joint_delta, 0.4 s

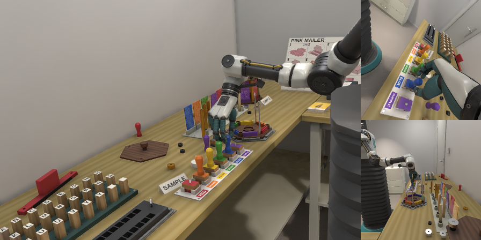R joints 26 31 70 65 -92 -78, 471 -369 86, 0 0 -100, 31 95 0, 33, tips 15 23 124, 24 71 126, 6 70 126, -10 40 66, -22 39 59. Torso joints 451. Base. Camera 146 743 546, 38 -87 -32, -92 -37 -10

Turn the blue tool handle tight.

R499501502500502505490t500505500i500494500m500494500r500500500l500500500 B500500500
